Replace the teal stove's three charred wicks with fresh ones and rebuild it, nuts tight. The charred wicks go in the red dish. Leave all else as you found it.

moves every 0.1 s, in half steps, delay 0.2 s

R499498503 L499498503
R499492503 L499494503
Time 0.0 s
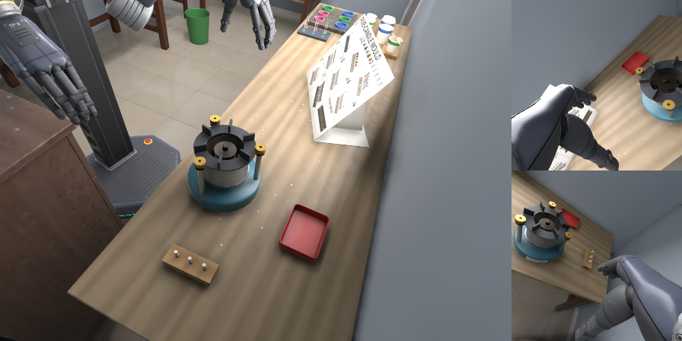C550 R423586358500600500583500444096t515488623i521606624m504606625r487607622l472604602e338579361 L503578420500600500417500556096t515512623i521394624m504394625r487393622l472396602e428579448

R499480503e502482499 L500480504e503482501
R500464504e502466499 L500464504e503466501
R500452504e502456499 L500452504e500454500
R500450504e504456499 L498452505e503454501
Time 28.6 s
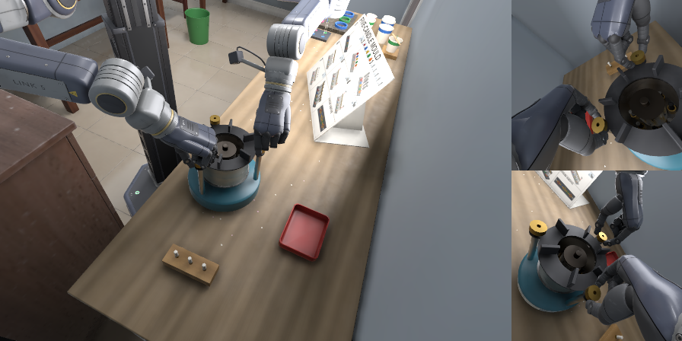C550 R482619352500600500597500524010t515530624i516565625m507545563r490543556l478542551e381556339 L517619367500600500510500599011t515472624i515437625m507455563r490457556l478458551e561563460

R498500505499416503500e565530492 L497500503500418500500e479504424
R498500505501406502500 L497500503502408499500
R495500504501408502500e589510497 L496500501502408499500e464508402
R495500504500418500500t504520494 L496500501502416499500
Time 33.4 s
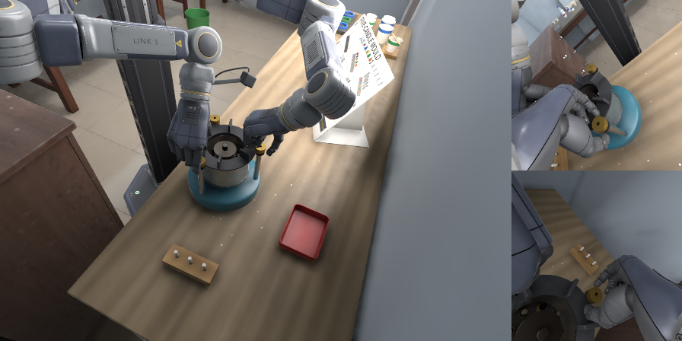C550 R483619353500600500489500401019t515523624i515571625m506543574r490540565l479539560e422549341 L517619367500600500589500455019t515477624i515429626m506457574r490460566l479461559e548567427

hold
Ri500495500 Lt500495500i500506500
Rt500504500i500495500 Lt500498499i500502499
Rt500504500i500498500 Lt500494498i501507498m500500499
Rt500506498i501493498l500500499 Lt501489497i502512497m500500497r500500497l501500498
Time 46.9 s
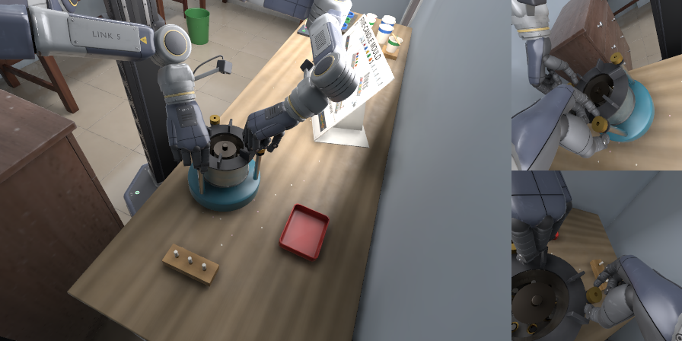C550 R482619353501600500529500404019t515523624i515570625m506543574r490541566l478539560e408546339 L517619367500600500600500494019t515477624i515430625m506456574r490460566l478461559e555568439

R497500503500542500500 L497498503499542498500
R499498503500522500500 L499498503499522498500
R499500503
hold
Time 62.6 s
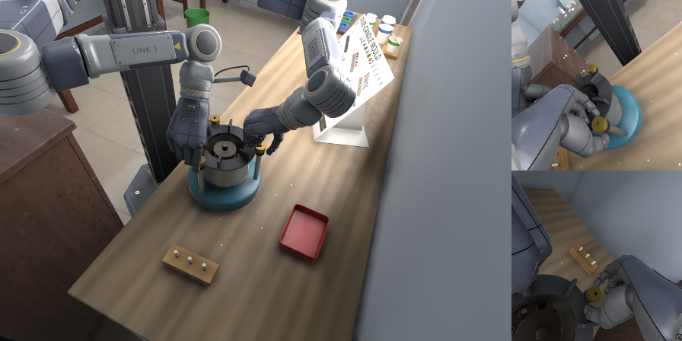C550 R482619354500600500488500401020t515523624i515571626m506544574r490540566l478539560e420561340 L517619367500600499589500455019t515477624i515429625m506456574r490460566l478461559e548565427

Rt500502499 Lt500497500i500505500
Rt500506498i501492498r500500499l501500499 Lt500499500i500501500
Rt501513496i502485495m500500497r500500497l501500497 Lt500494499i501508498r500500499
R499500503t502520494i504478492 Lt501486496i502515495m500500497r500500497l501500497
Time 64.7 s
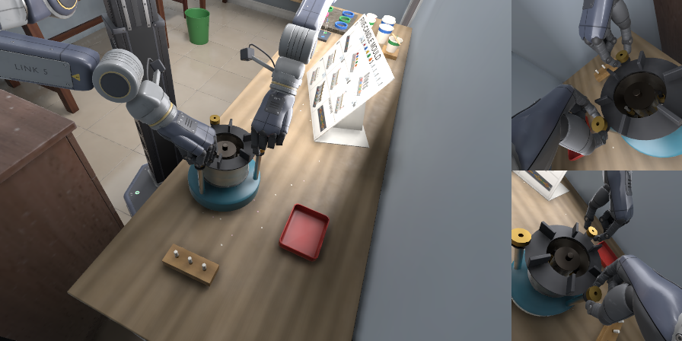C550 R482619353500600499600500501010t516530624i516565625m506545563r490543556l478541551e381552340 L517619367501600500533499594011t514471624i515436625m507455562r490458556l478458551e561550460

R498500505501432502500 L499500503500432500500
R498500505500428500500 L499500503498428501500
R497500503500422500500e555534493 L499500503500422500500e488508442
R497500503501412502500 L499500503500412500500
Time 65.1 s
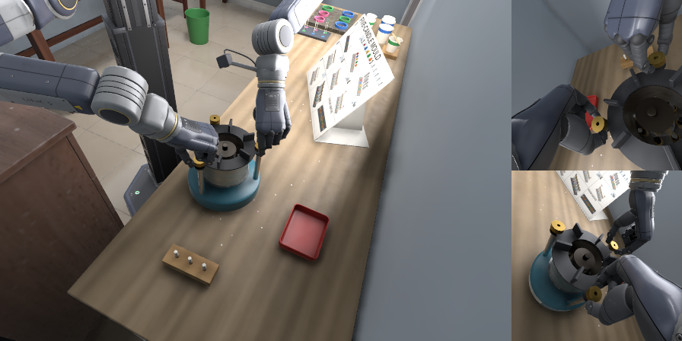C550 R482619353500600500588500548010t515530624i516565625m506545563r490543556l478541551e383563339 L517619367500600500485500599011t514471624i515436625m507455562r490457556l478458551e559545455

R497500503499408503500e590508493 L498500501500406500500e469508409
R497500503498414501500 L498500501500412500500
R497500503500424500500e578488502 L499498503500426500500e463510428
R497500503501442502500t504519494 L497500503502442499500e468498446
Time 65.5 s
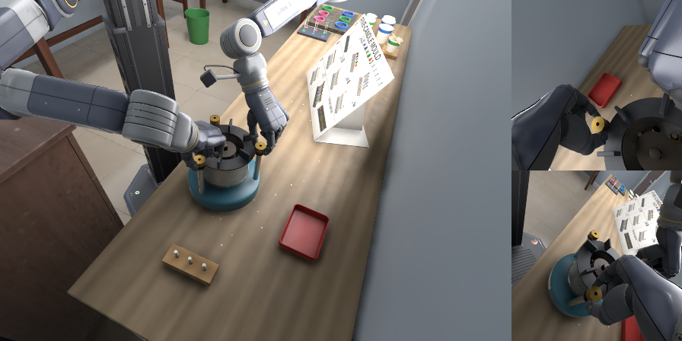C550 R483619353501600500541500591010t515530624i516565625m506545563r490543556l478541551e397568338 L517619367500600500428500569011t514472624i515436625m507455562r490457556l478458551e554546440

R497500503499460503500e543486505 L497500503502460499500
R495500504498480501500 L496498501500480500500
hold
hold
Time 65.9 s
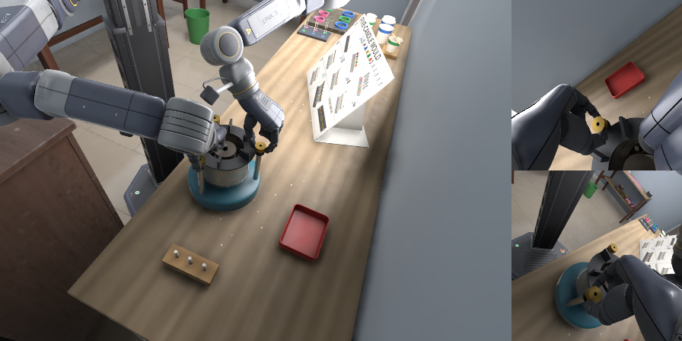C550 R483619353501600501504499600011t516529624i517564625m506545563r490543556l478541551e410566338 L517619367500600500407500538011t514472624i515436625m507455562r490457556l478458551e548547428

L499500503
R496498501500500500500
Lt504479493i503519493
hold
hold
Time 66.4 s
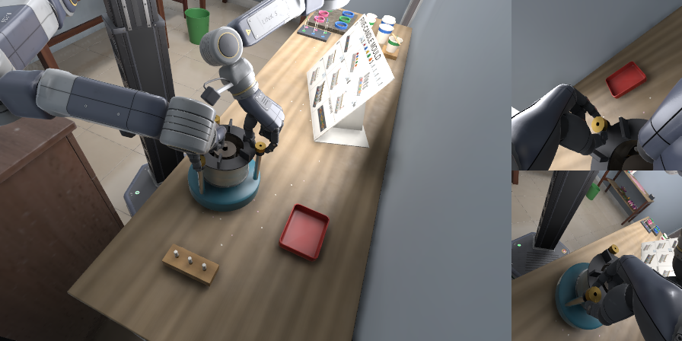C550 R483619354501600501503499600011t516529624i517564625m506545563r490543556l478541551e410566338 L517619367500600500407500537011t514472624i515436625m507455562r490457556l478458551e548547428

hold
R496500501t501511497i500490497 Lt502489497i501510497
R494500502497502503500t500501500i500499500 L498498501500502500500t500501500i500501500
R494500502497516503500t500499500i500501500 L498498501500514500500t500502500i500499500
R496500501496532501500t501498500i501503500 L499498503500530500500t500502500i500498500
R496500500498552501500t501497500i501504500e451502496 L497500503500550500500t500503500i500497500e522490541
R497500499500568500500 L498500501500566500500t500503500i500497500
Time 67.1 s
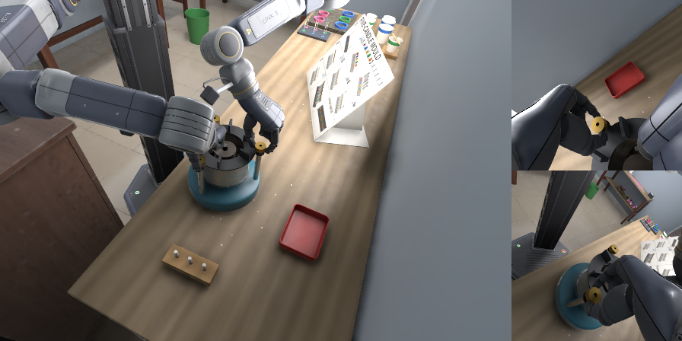C550 R482619354501600501507499600014t516526624i516565625m506545563r490543556l478541551e409566338 L517619367500600500409500541014t514474624i515435625m507455562r490457556l478458551e548547429

R498500501500582500500t500498500i500502500m500499502r500499502l500500502e423498500 L499498503500582500500i500497500e534490575
R499500503500594500500t499499500i499502500m500499506r500498504 L501498502500594500500m500501504r500501502l500501501
R499498503500596500500r500499503l501498505e423476507 L500498504498596501500t501501500m500502507r500502506l501502505e527494586
R500498500499590498500i499501500m500500506r500499506l500499503 L500500504499592503500m500502507r500501503l500501504e517486571
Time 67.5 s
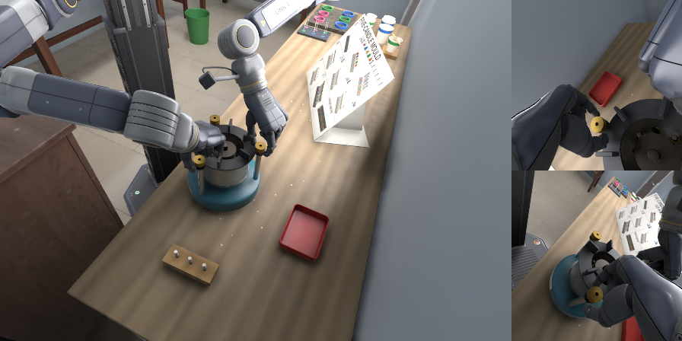C550 R482619353500600500553500585018t516524624i517569625m506545563r490543556l478541552e395566337 L517619367500600501438499579018t514477624i515431625m507455562r490457556l478458551e554544441

R500498500499578498500m500500506l501498504 L501498502498578501500m499500506r500503504l500500504
R499498503500568500500r500499505e483430507 L502498499498566501500r500502504l501501504
R499498503500562500500r500500502l501499503e501410508 L502500499500562500500m500499503l501501504
R501498502500560500500m500500501r500500502 L502498499498560501500e513560516
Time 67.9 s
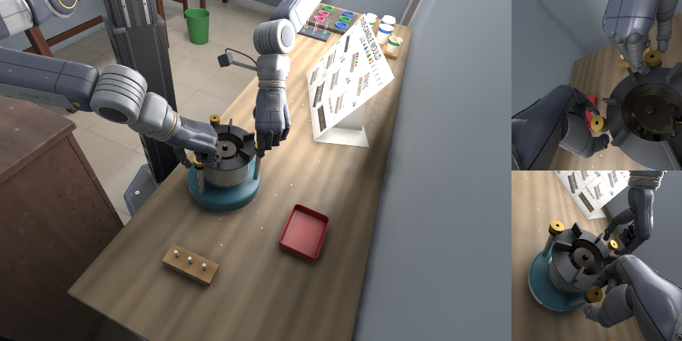C550 R482619353500600500594500534019t516523624i516570625m506544571r490541563l478540556e382558339 L517619368501600501501499600019t515477624i515429625m506457570r490459561l478460555e559542456

R501498504502558499500m500500501e517460504 L498498501498558501500m500500502r500499502
R500500504502560499500 L500500504500560500500
R498500501500564500500 L497500503500564500500
R500498500500568500500 L496498501500568500500
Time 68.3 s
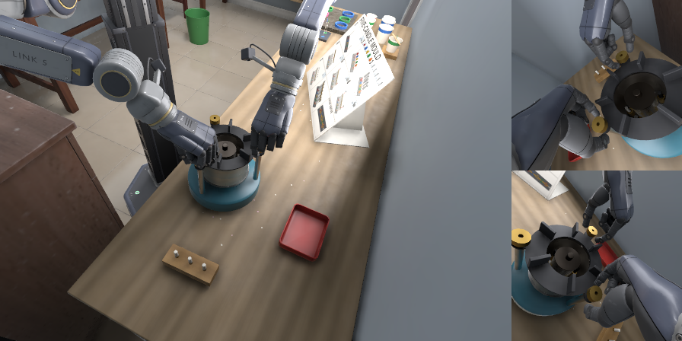C550 R482619354499600500599501489019t516523624i516571625m506544574r490540566l479539559e383542341 L517619367500600500544500590019t515477624i515429625m506457573r490460565l479461559e561552460

R500498500499578498500 L498498501499580498500
R500498500499590498500 L498500501499590498500e481528430
R500498500500598500500e601516495 L498500501500596500500
R501498502500598500500e611512504 L499500503500598500500
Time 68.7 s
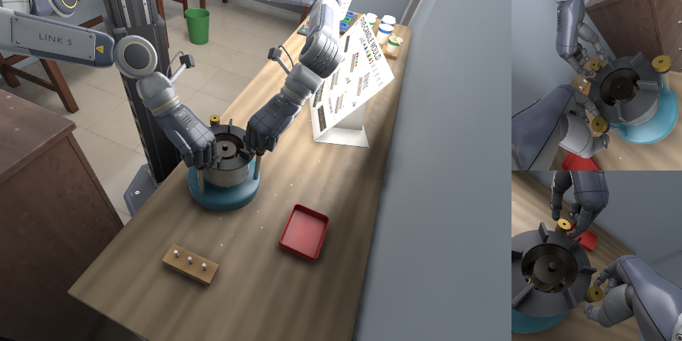C550 R482619354500600500581500441019t516523624i516571625m506544574r490540566l479539559e391544339 L517618367500600500583500555019t515477624i515429625m506457574r490460566l479461559e560565454

R499500503498590501500 L499500503500590500500
R499500503499578503500 L499498503499576498500
R497500503501560502500e561514513 L499498503499560498500
R497500503500544500500 L499498503499544498500
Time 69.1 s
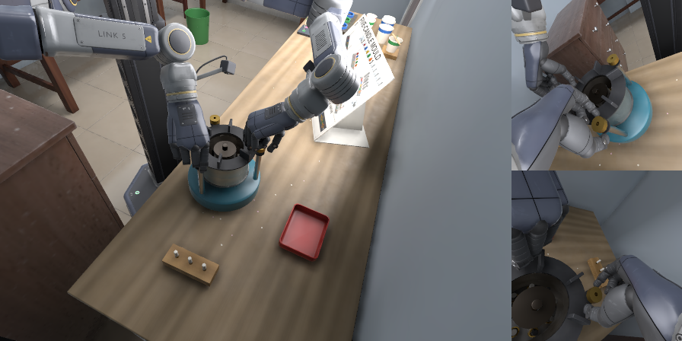C550 R482619353501600500523499403019t516523624i516571625m506544574r490540566l479539559e412547339 L517619367499600500599501488019t515477624i515429625m506457574r490460566l479461559e553566436

R497498503500524500500 L499498503502524499500e483488472
hold
hold
hold
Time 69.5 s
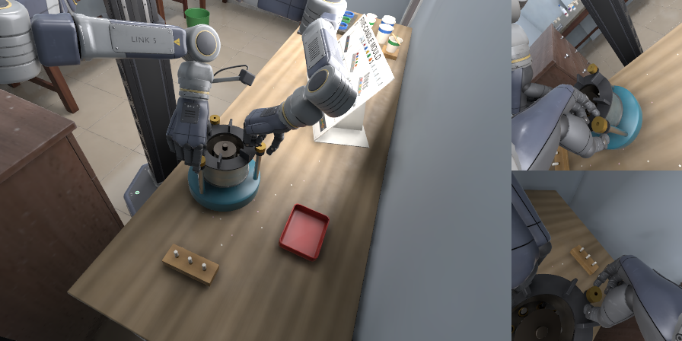C550 R482619354500600500489500401019t516523624i516571625m506544574r490540566l479539559e421550341 L517619367499600500589501455019t515477624i515429625m506457574r490460566l479461559e548565427

R500500500t499505500i499495500 Lt500496500i500505500
hold
Rt500505500i500495500 Lt500496500i500506500
Rt500501500i500498500 Lt500497500i500505500
Rt501508498i502491498m500500499r500500499l500501499 Lt500497500i500501499
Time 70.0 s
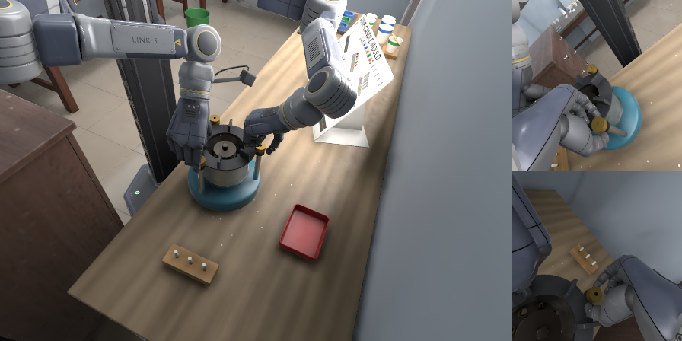C550 R482619353500600500489500401014t515527624i515567626m506544574r490540566l479539559e421550341 L517619367500600500589501455015t515474624i515432626m506457574r490460566l479461559e548564427

Rt502516495i503483495m500500497r500500497l501500498 Lt500498500i500505499
Rt502520493i503479492l501500497 Lt501491498i502513497m500500498r500500498l500500499
Rm500500497r500500497l501500497 Lt501483495i503520494m500500497r500500497l501500497
R499498503500494500500t502520494i503479493m500500497r500500497 L498500501499492498500t502480493i504522492m500500497r500500497
R499498503500478500500m500500497r500500497l500500498 L499500503499478498500t502479494i504523492m500500497r500500497l501499497
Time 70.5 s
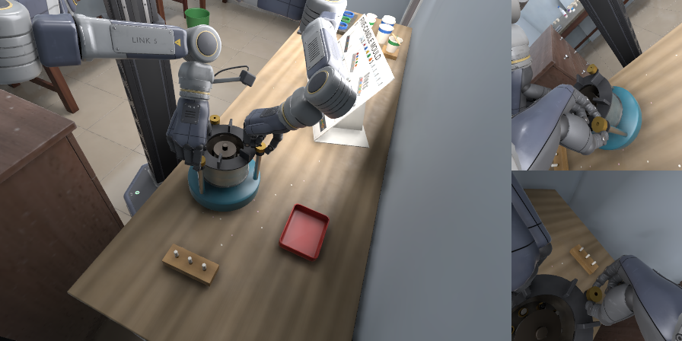C550 R482619353500600500489500401010t515529624i515565625m506544571r490540563l479539557e421550341 L517619367499600500589501455011t515472624i515435626m506457573r490460565l479461559e548564427

R499498503500460500500m500500497r500500497l500500498 L499498503498460501500m500500497r500500497
R499498503500442500500e446484489 L499500503498442501500m500500497r500500497l500500498
R499498503500424500500m500500497r500501497l500501498 L501500502500424500500i503521492m500500497r500500497l500500498
R499498503500410500500e405482492 L501500502500410500500t503481494i502520493m500500497l500500498e533502579
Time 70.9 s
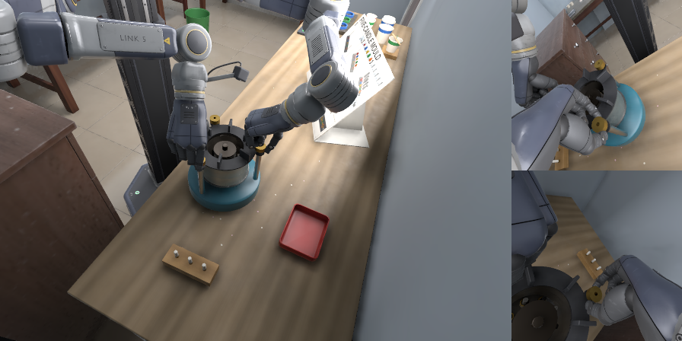C550 R482619353500600500511500401010t516529624i516565625m507544567r490540560l479539554e417549340 L517619367500600500597500476010t514472624i516436626m506457569r490460561l479460555e551566431

R499498503500404500500m500500497r500501498l500501498e396482498 L501500502500404500500t504482494i502519493m500500497r500499497l500499498
R499498503502408499500 L501500502500406500500t504483495i502518494m500500497l500499498
R499500503502416499500e421490507 L501500502500416500500m500499498e518476562
R499500503502426499500i503478492m500501499r500501499l500501499 L501500502497426499500t504482494i503519493r499499499l500499499
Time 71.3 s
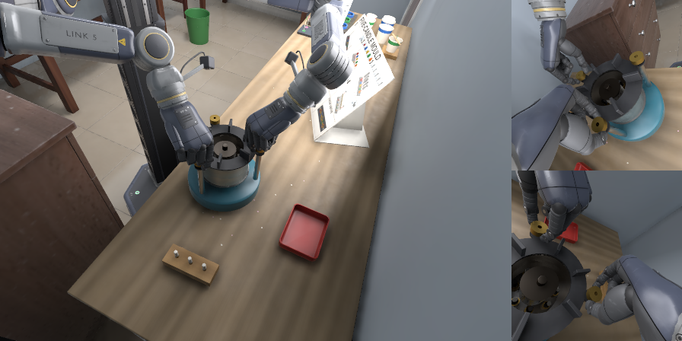C550 R482619353499600499571500429010t516530624i516565626m507544564r490541557l478540552e399545339 L517619367500600500591500542010t514471624i516436626m506457565r490459558l479459552e558566448

R497500503502434499500 L501500502497434499500
R499500503502438499500 L499500503500438500500e501442519
R499500503500442500500r499501499e481512501 L499500503500440500500t503479493i502521492m500499499r500498499
R499498503499442498500e484552493 L499500503502442499500
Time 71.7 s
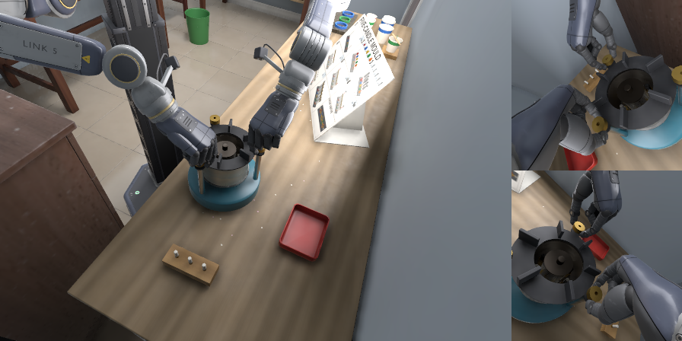C550 R482619353499600500597501476010t516530624i515565626m507545563r490542556l478541551e385542340 L517619367500600500556500583010t515472624i516436625m506456564r490458556l478458551e561559459

R499500503502442499500e485584489 L499500503502442499500e492456486
R499500503502440499500 L500500504500438500500e497496486
R499500503500434500500 L500500504500434500500
R499500503498430501500 L499500503500430500500
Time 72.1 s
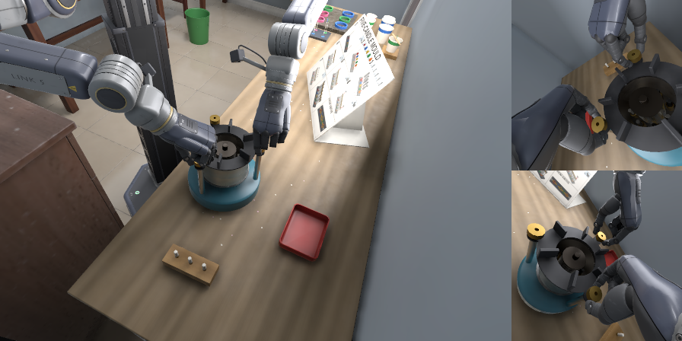C550 R482619353500600500598500519010t516530624i516565625m507545563r489543556l478541550e381552340 L517619367501600501515499599011t515471624i515436625m506455563r490457556l478458551e559544458

R497500503498426501500 L501500502500426500500
R497500503500416500500e567528491 L499500503500416500500e481508430
R499500503501408502500 L499500503500406500500
R499500503500410500500 L499500503500410500500e463506411
